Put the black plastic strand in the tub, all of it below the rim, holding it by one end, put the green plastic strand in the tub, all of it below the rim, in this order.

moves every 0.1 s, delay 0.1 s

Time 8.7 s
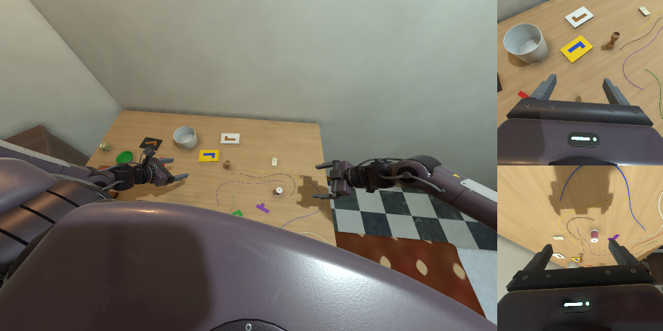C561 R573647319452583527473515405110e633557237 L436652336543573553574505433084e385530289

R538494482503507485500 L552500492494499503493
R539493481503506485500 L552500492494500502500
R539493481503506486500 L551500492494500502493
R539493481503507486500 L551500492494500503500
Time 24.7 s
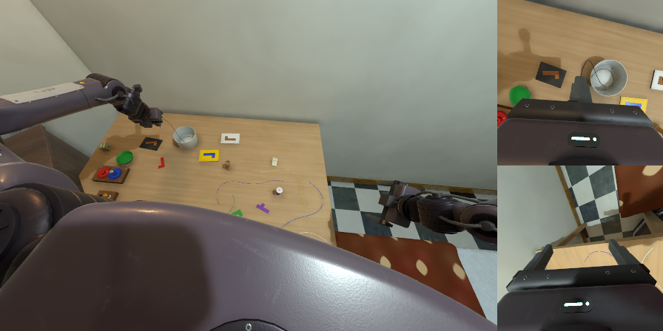C561 R615640300510590542466543416110e632546205 L400644390494591541600505504000e388546296

L539521511500513504500e521510524
L540522495500514504500
L536524483500515504500
L526526482500516504500
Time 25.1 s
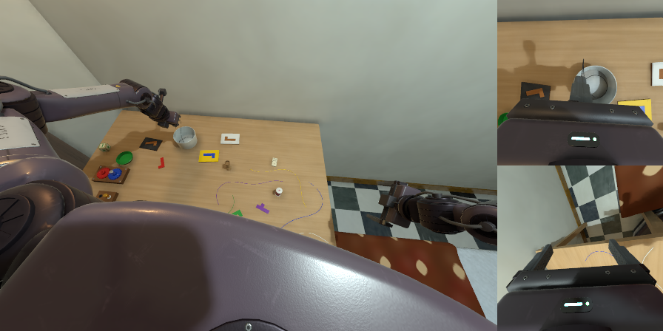C561 R615640300510590543466543416110e632546205 L414655396497591541598511482000e396550307

L516528485500517504500
L509529489500517504500
L504526495500516503500e507514505
L499522501500513503500
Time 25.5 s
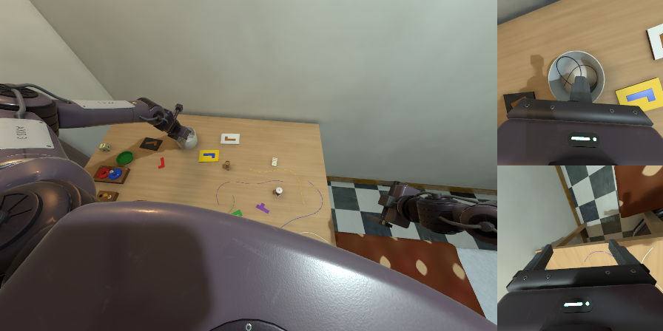C561 R615640300510590543466543416110e632546205 L422668390503591541588518455000e399555310

L497517504500510502500
L498509503500506501500
hold
L500499499
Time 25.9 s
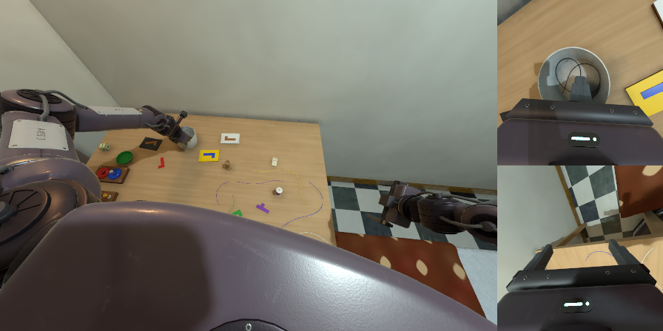C561 R615639300510590543466543416110e632546205 L422675391505592540581520445000e401558312

hold
L500499499500500500523
hold
hold
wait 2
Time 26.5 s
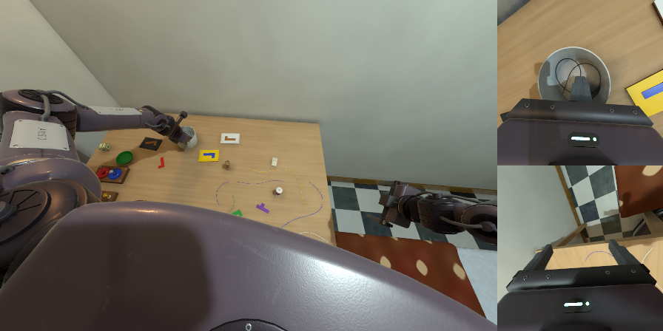C561 R615639300510590543466543416110e632546205 L422675391505592540581520444011e401558312

hold
L499497499500499500504
L499487497500496497500
L500476496500493494512
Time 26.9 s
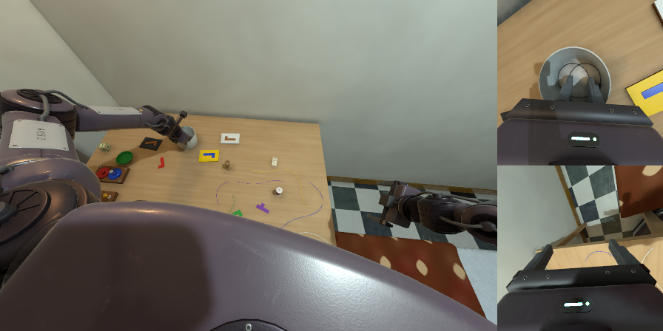C561 R615640300510590543466543416110e632546205 L422672391506591540583518447027e400556311

L499470495500492493500
L499467495500491493524
L499466497500491492500
L500466499500491492529
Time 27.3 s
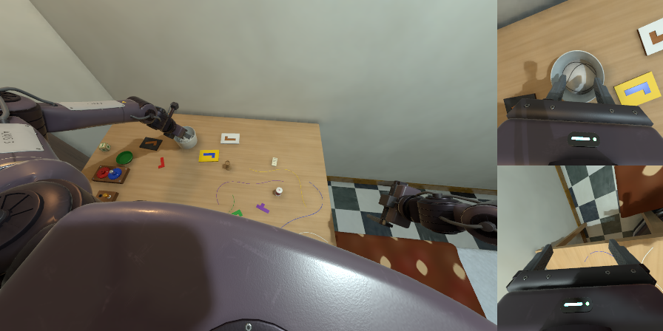C561 R615639300510590543466543416110e632546205 L421658390511590541591508458063e392551303

L499470499500492493500
L499474499500493494500
L499484499499496496500
hold
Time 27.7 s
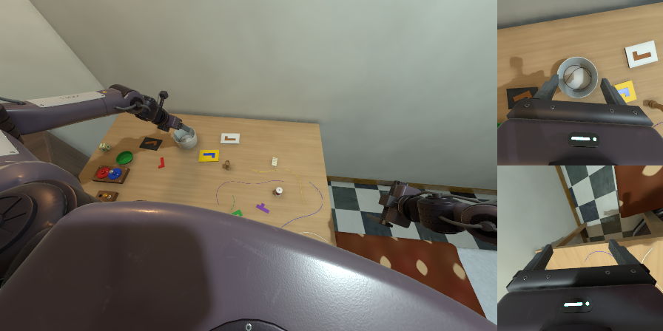C561 R615639300510590543466543416110e632546205 L421648390514589542595500468082e389549298

L500499499500500500500
hold
L502500497500499500497
L509500489499498499500
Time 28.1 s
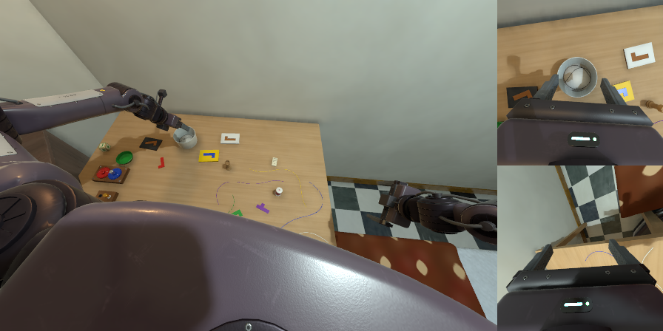C561 R615639300510590543466543416110e632546205 L421648389514590542595500468082e388549298

L517501479498497499500
L526502469497495498500
L532503462496493497500
L534503460496493497487
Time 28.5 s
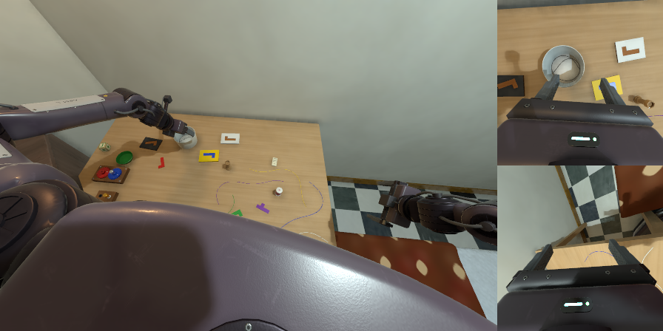C561 R615639300510590543466543416110e632546205 L432649377514591539597496476079e386549294

L533503460496493497481
L534503461495493497500
L534503461495493497494e504498508
L534503460496494498500
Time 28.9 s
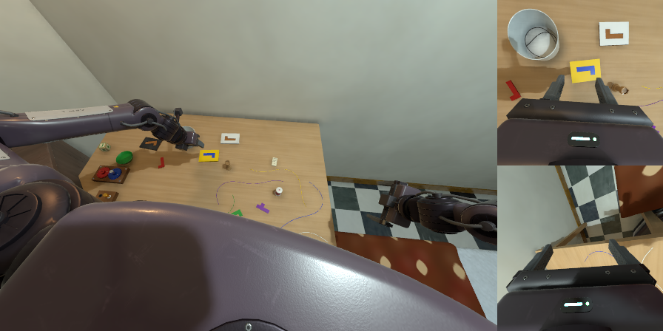C561 R615639300510590543466543416110e632546205 L447651360514593535599490487054e386549294

L534502461496494497494
L533504460495493497500
L534504460495493497494
L534503460496493497500
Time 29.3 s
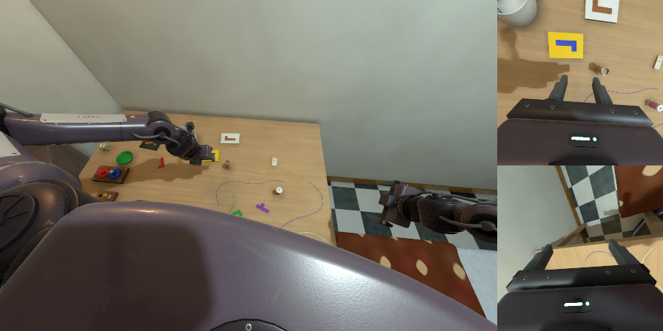C561 R615639300510590543466543416110e632546205 L463652343515594530599485498042e390550300

L533504460496493497493
L533509461495493497500
L531514463494493498500
L525520468492495501500e535513531
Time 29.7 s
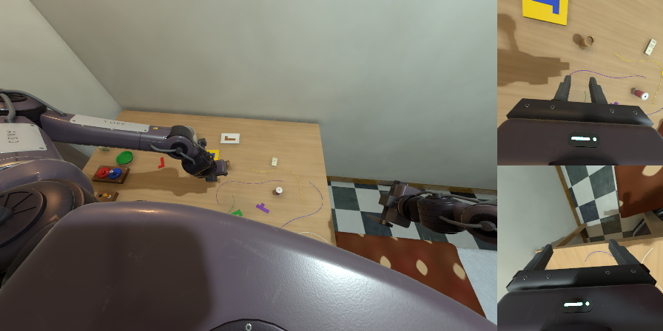C561 R615639300510590543466543416110e632546205 L477656326515596525598482510035e398555310

L519524473490498505500
L514527478488499507500
L511529481487499508500
L508527485489500507500
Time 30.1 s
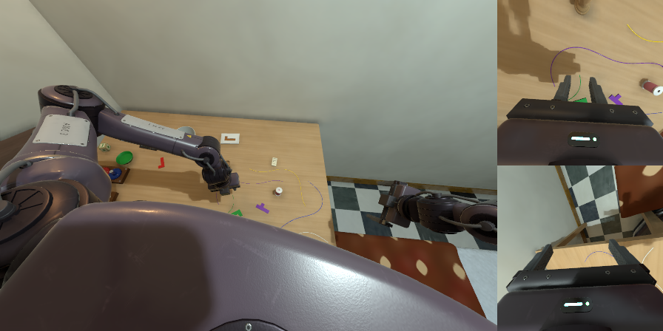C561 R615640300510590543466543416110e632546205 L484668316505600508599494515035e416563321

L505523488492500506500
L501513493495500503500
hold
L499500500
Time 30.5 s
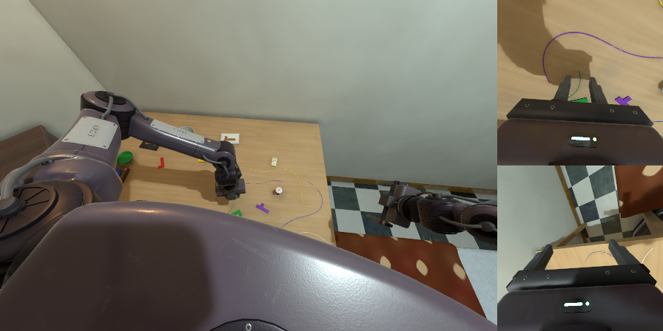C561 R615640300510590543466543416110e631546205 L486675313500600500599500515035e422567324

hold
L499500500500500500486
L499501500
L498503500
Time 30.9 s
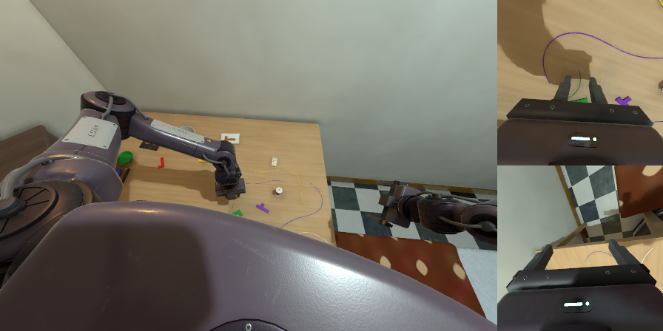C561 R615640300510590543466543416110e632546205 L486675314500600500599500515035e423567324

L498505500
L498505500
L499504500
L499504501
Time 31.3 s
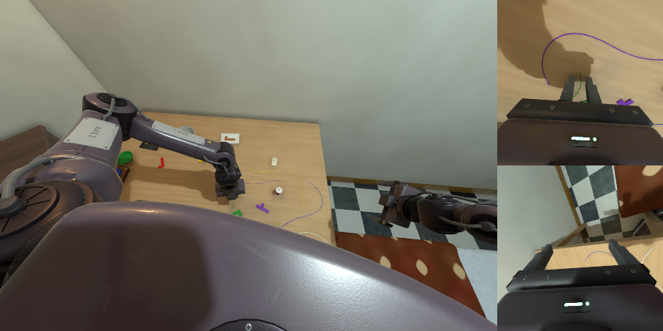C561 R615640300510590543466543416110e632546205 L486677314500600500599500515021e423568324

L498505501
L498505500
L499504499
L500504499
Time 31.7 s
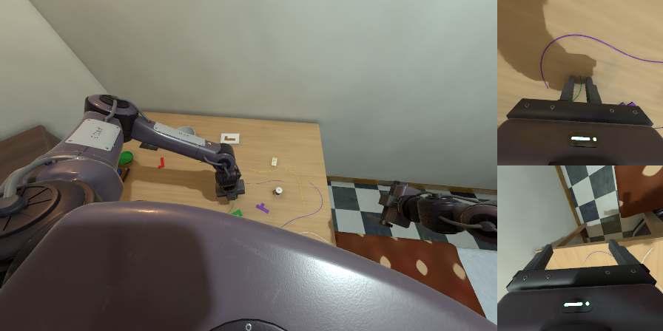C561 R615640300510590543466543416110e632546205 L485679314500600500599500515021e423569323

L499505499
L499500499
hold
hold
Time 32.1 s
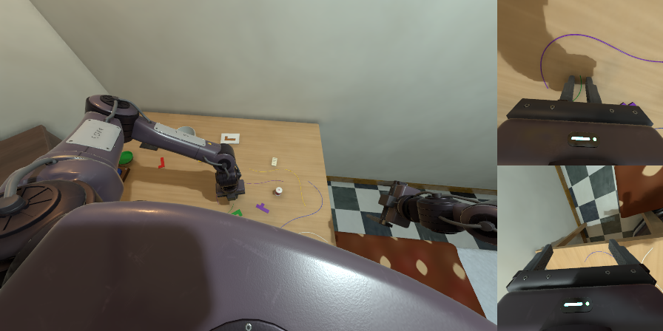C561 R615640300510590543466543416110e632546205 L485679314500600500599500515021e423569324

hold
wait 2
L499501500
L499502500500500500479
hold
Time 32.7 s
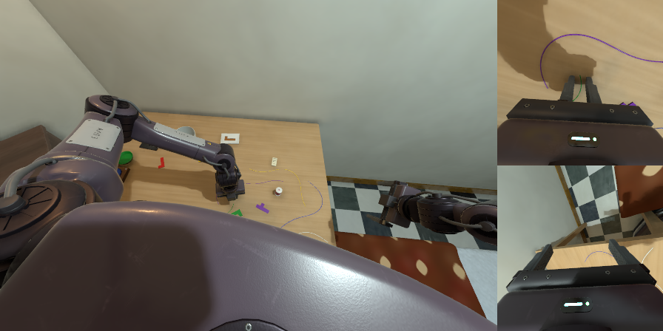C561 R615640300510590543466543416110e632546205 L486680314500600500599500515021e423569324

hold
L499503500
hold
L500500500500500499506
hold
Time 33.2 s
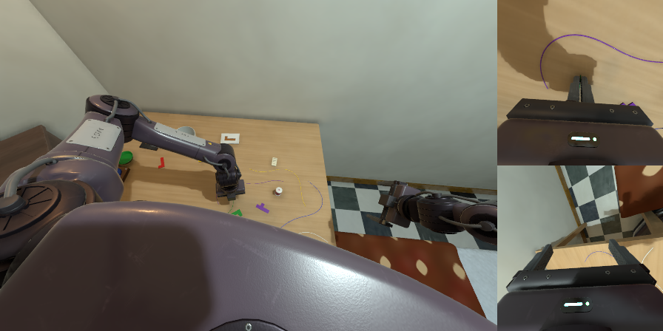C561 R615640300510590543466543416110e632546205 L485679314500600500599500515000e423569323

hold
hold
hold
hold
hold
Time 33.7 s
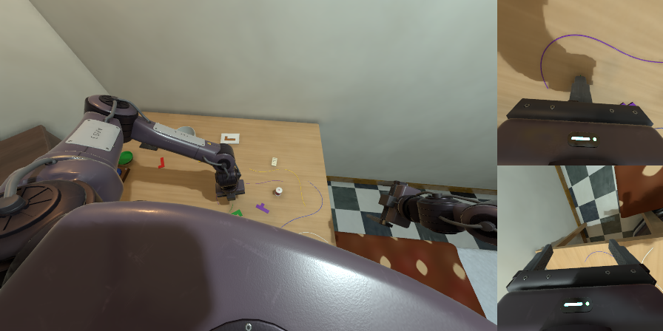C561 R615640300510590543466543416110e632546205 L485679314500600500599500516000e423569323

hold
hold
hold
L499491500500500500484
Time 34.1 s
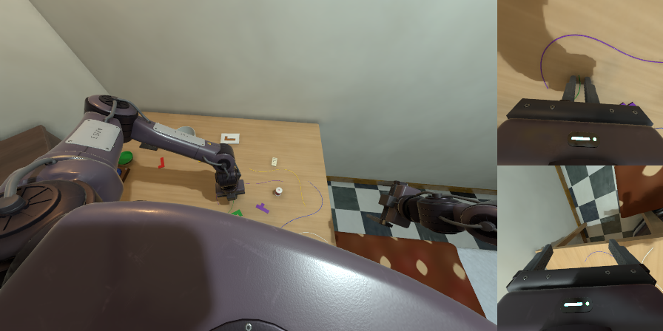C561 R615640300510590543466543416110e632546205 L485679314500600500599500516016e423569323

L498482501
L496477504502500500500
L493475507504500499500
L492478509505500499500
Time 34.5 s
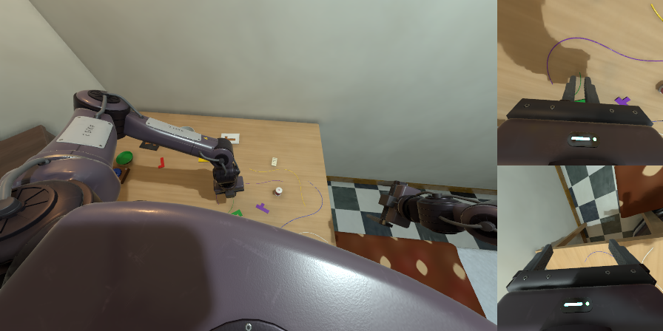C561 R615640300510590543466543416110e632546205 L484670316501600503599499515009e418564323

L492483508504500499500
L495490505
L498497502501500500500
hold
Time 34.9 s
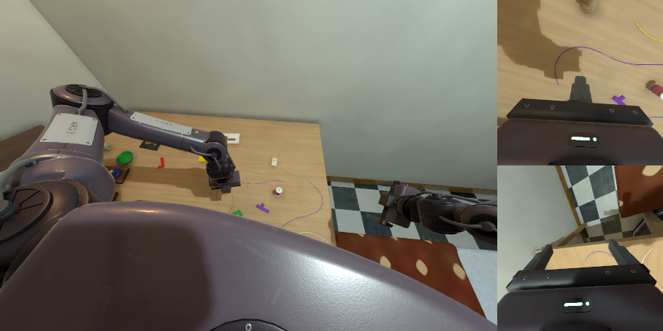C561 R615640300510590543466543416110e632546205 L482665319501600507599498515000e415561322

L499500499
hold
hold
L501506497499498500524
L503513494498495500500
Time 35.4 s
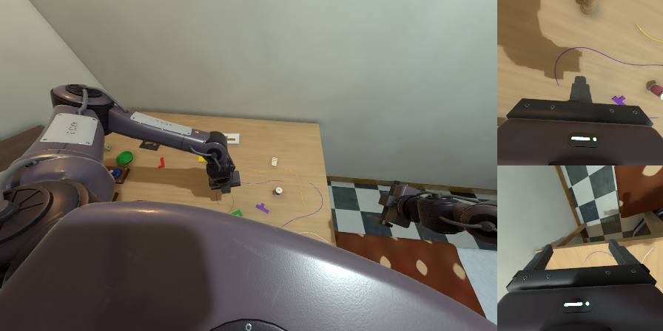C561 R615640300510590543466543416110e632546205 L482666319501600507599498516000e416562322

L505516493497493500500
L505517493497492500500
L504516493497493501500
L504513494497494500500
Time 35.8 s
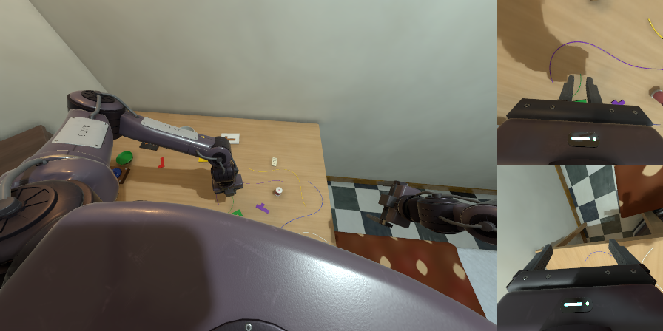C561 R615640300510590543466543416110e632546205 L484672316500600503597499525024e419566322

L502507497
L500502498
L499500499500500500500
hold
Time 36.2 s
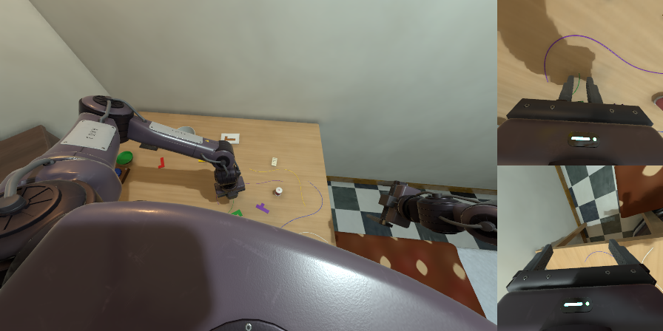C561 R615640300510590543466543416110e632546205 L485676315500600500595500530024e421569322

L499500500500500500492
L499501499
L499503498
L499505498e504500502
L499505499
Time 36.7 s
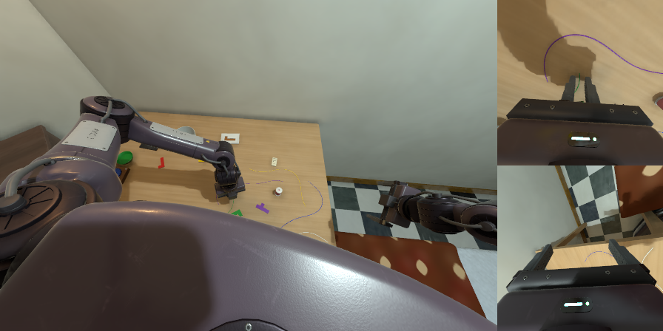C561 R615640300510590543466543416110e632546205 L485677314500600500595500530016e422569323

L499504499
L499504498
L499505499
L499505500
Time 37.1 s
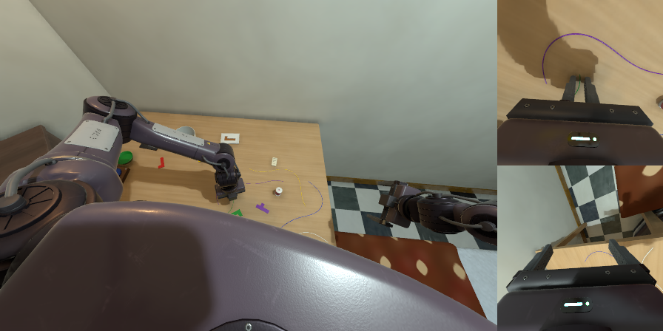C561 R615640300510590543466543416110e632546205 L485679314500600500595500530016e422570323

L499500499
hold
L499500500
hold
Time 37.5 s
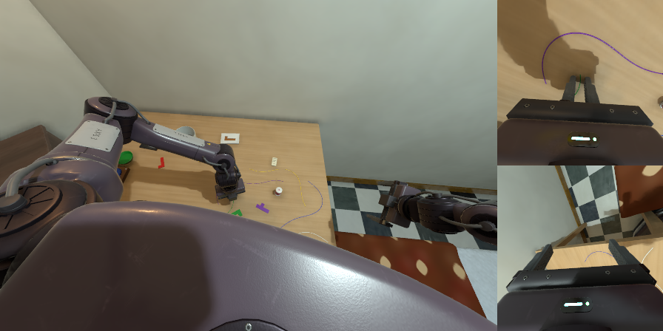C561 R615640300510590543466543416110e632546205 L485679314500600500595500530016e422570323

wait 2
L499501501
L499502500500500500484
hold
L499503500
hold
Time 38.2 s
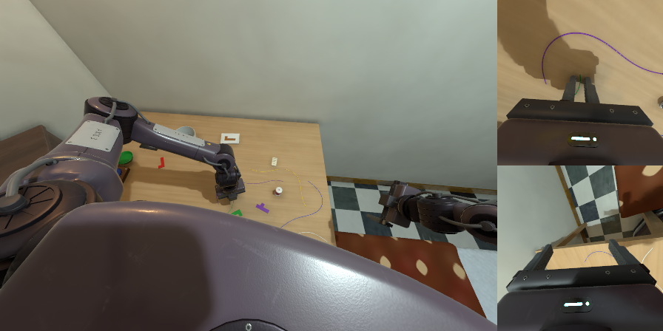C561 R615640300510590543466543416110e632546206 L485679314500600500595500530009e422570323

L499503500
hold
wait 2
L499491500
L498478502
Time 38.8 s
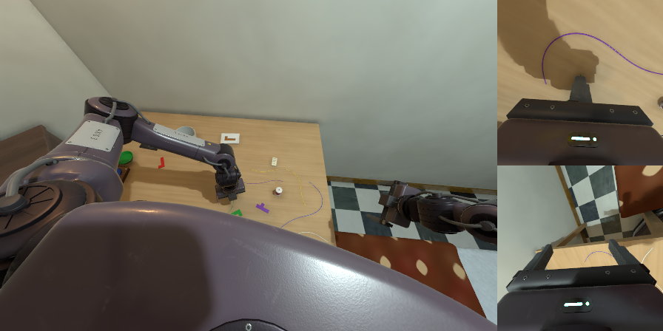C561 R615640300510590543466543416110e632546206 L485679314500600500595500530000e423570323

L496467504
L492461507501500500500
L491457511505500499500
L490456514509501498500
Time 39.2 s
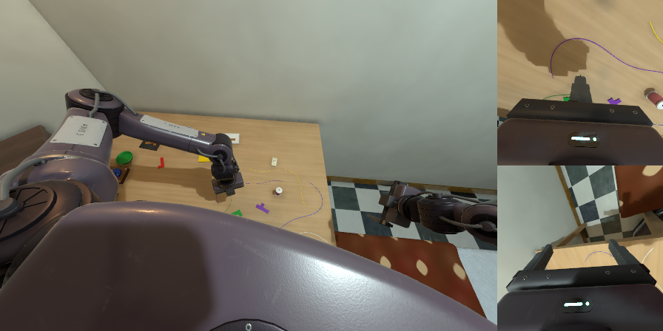C561 R615640300510590543466543416110e632546205 L483664317500600502595499530000e415561322

L487456518510502498500e477475491
L485456522511502498500e475474488
L485456524512501497500
L484457524512501497500
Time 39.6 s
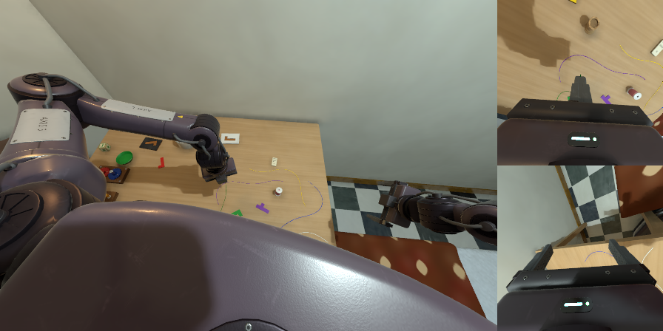C561 R615640300510590543466543416110e632546205 L478644326504598518596491527000e404551315

L483458523511501498500
L484459523511502498500
L484461523508502499500
L484462522504501501500
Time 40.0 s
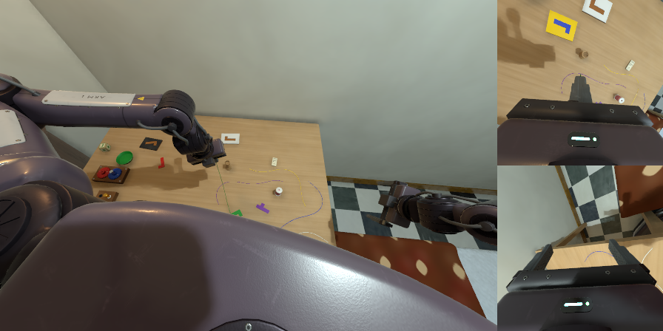C561 R615640300510590543466543416110e632546205 L471626336508594534596483523000e393545304

L483461521502501502500
L483462521501501503500
L485464519501501503500e498488496
L486467518502500502500e498483495
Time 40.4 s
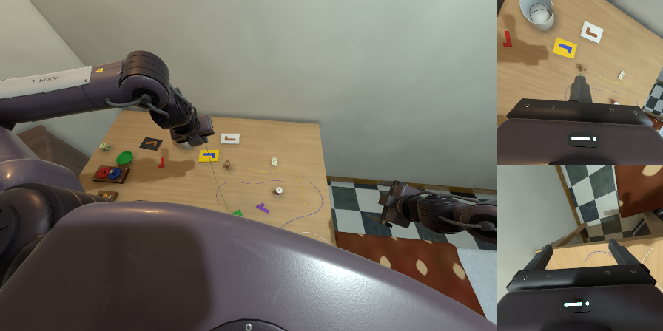C561 R615640300510590543466543416110e632546205 L464609346506593536597486521000e390541300

L486470517502500502500e498479494
L486472516501501502500e499479494
L486475516501501502500e501481495
L486477516502501502500e501484495
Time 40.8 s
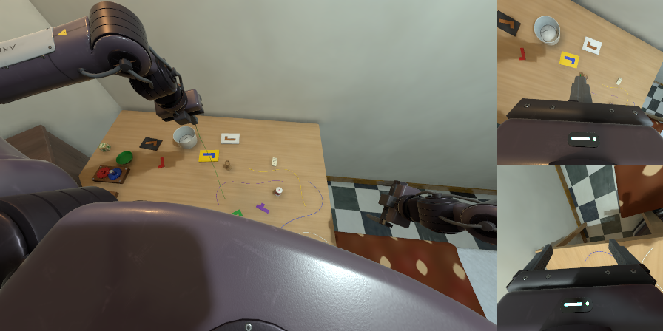C561 R615640300510590543466543416110e632546205 L459597353504592538597488520000e389534297

L487477515502501502500e502484496
L488477513501501502500e502485497
L488477512e503485497
L489478512501500502500e502483496
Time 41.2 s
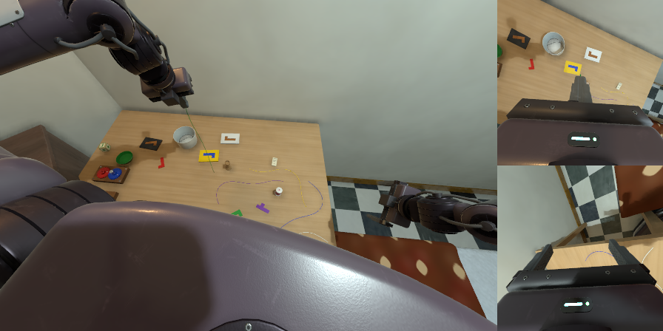C561 R615639300510590543466543416110e632546205 L452586360502592540598490518000e389526294

L489478512e504483497
L489478511501500502500e504485497
L488479512501501502500e503487497
L488480513501501501500e504488498
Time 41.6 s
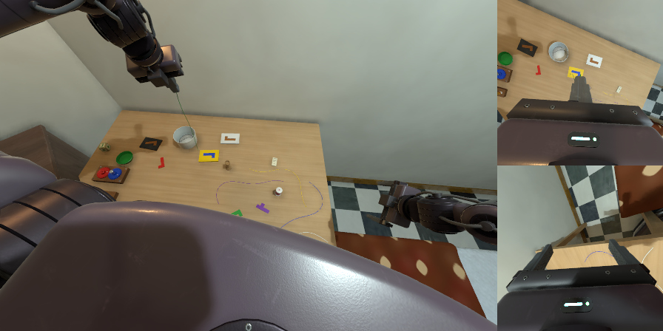C561 R615639300510590543466543416110e632546205 L447576366500591541598493517000e390520293

L487482514501501501500e504489499
L486484515502501502500e504491500
L483487518
L479489522501500502500
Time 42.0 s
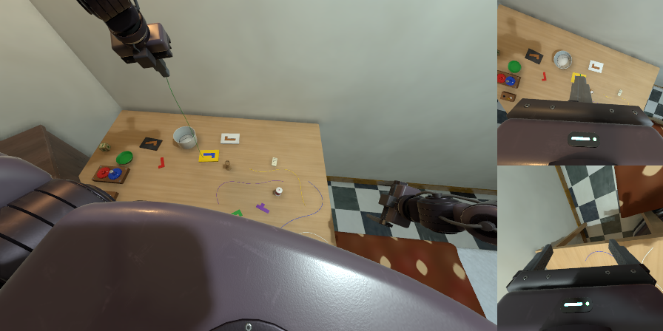C561 R615640300510590543466543416110e632546205 L441569373499591542599494515000e392517292

L476492526501501502500e505499507
L475495528502501502500e504502508
L473497529502501503500
L473497529502501503500
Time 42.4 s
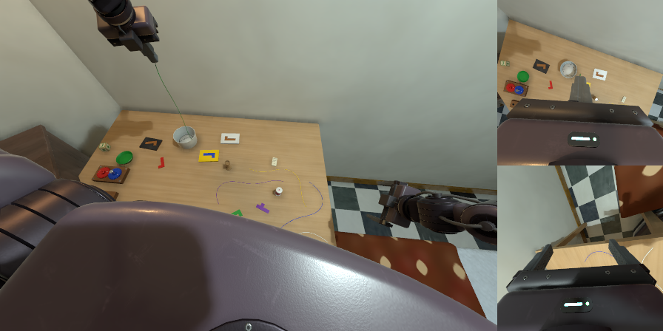C561 R615640300510590543466543416110e632546205 L432566383497590543599496514000e393517294

L477498525502501502500
L482499520502501502500
L487499514
L491499510
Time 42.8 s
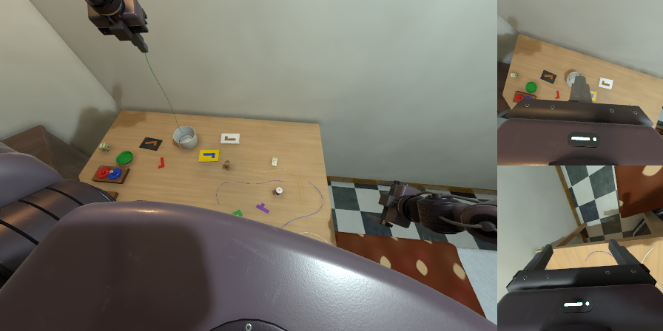C561 R615640300510590543466543416110e632546205 L422566395495589545599500513000e395516297

L494499506
L497499501
hold
hold
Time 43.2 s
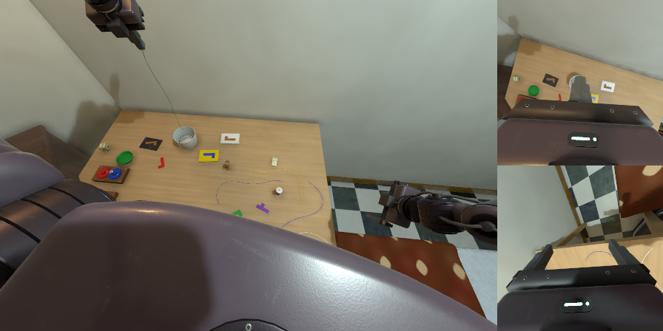C561 R615640300510590543466543416110e632546205 L419566398494589546599500513000e396515298

hold
hold
hold
L501500498
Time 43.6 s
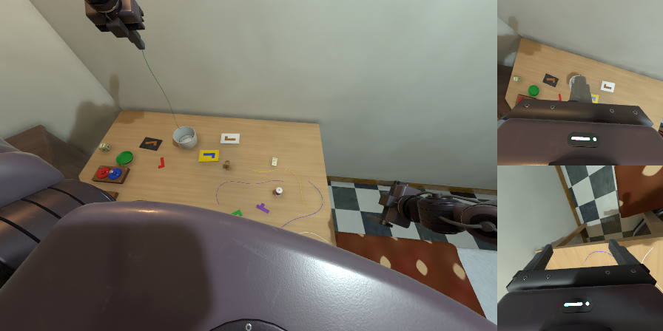C561 R615640300510590543466543416110e632546205 L419566398494589546599500513000e396515298

hold
hold
hold
hold
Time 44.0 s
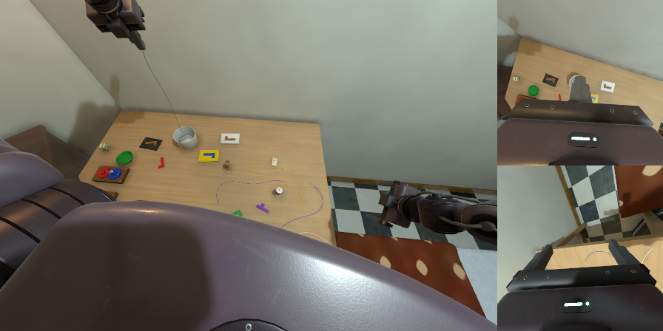C561 R615640300510590543466543416110e632546205 L419566398494589546599500513000e396515298

hold
hold
hold
hold
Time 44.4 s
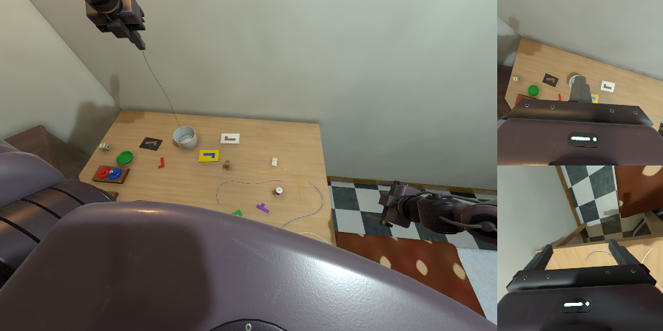C561 R615640300510590543466543416110e632546205 L419566398494589546599500513000e396515298

hold
hold
hold
hold
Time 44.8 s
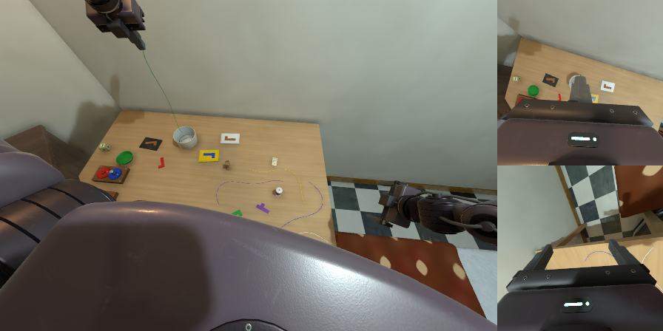C561 R615640300510590543466543416110e632546205 L419566398494589546599500513000e396515298

hold
hold
hold
hold
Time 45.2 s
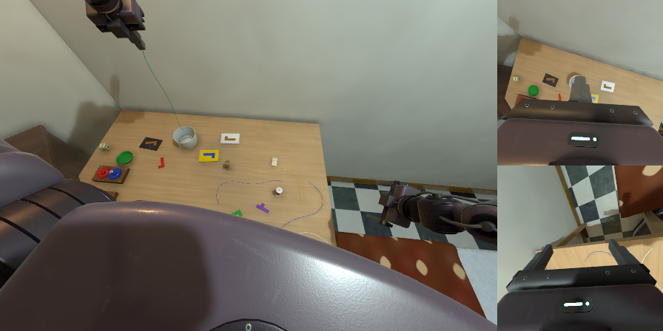C561 R615640300510590543466543416110e632546205 L419566398494589546599500513000e396515298

hold
hold
hold
hold
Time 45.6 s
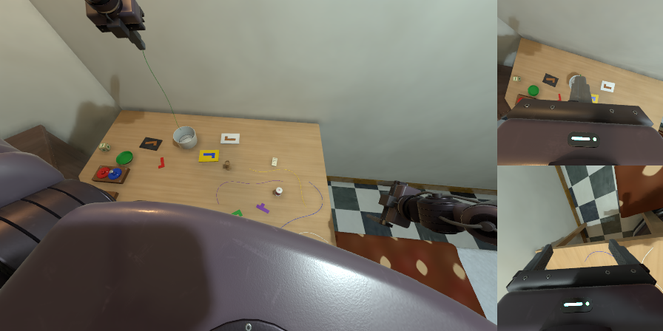C561 R615640300510590543466543416110e632546205 L419566398494589546599500513000e396515298

hold
L500510499
L500523499
L500533498
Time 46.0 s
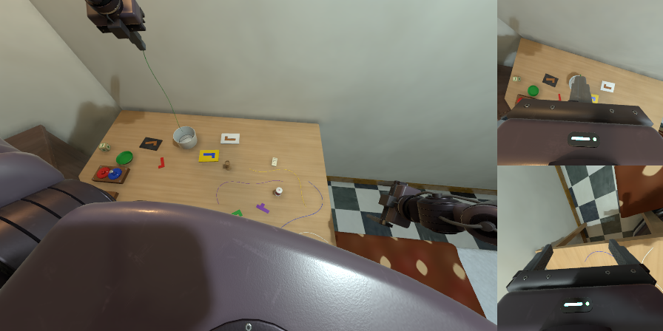C561 R615640300510590543466543416110e632546205 L419569398494589546599500513000e395518299

L500539498499500500500e494522505
L499541500e495524506
L500542502499499500500e498521507
L507540506500498500500e504518513
